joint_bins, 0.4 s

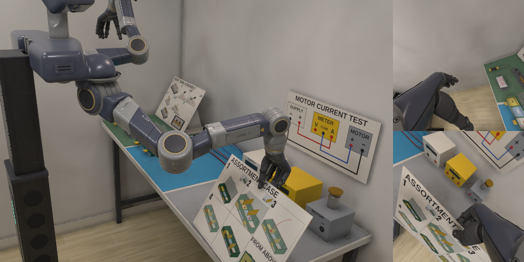R joints 64 72 -60 54 66 -90 -20, 494 -515 249, -40 5 -91, 91 9 -40, 0, tips 15 39 124, 21 54 126, 2 50 125, -12 48 122, -27 49 110. L joints -13 106 40 81 -115 -108 18, 375 429 601, 6 -3 -100, 26 -96 5, 96, tips 15 12 123, 21 -106 124, 4 -106 125, -13 -107 122, -28 -104 102. Torso joints 699. Base. Camera -248 -1204 811, 53 77 -36, 83 -55 4

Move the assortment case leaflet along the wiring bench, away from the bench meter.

128 128 128 128 128 128 128 51 128 118 128 128 139 128 127 141 128 128 142 128 127 141 128 128 128 128 128 128 128 128 255 128 128 128 128 128 128 128 128 128 128 128 128 128 128 128 128 128 128 128
